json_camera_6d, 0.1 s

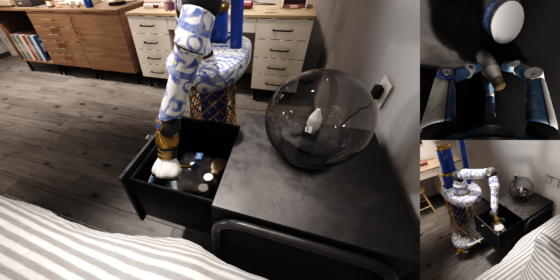R -145 192 689, -9 95 31, -33 27 -91, 41, tips 0 -27 146, 26 16 146, -24 14 147. Camera 668, -5 -75 -66
{"arm": {"position": [-0.145, 0.192, 0.689], "rotation": [0.942, 0.182, -0.284, -0.325, 0.268, -0.907], "gripper": 0.041, "thumb": [0.000, -0.027, 0.146], "index": [0.026, 0.016, 0.146], "middle": [-0.024, 0.014, 0.147]}}

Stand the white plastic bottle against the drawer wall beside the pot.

{"arm": {"position": [-0.144, 0.164, 0.673], "rotation": [0.942, 0.182, -0.283, -0.325, 0.270, -0.907], "gripper": 0.040, "thumb": [0.000, -0.028, 0.146], "index": [0.024, 0.014, 0.146], "middle": [-0.025, 0.014, 0.147]}}
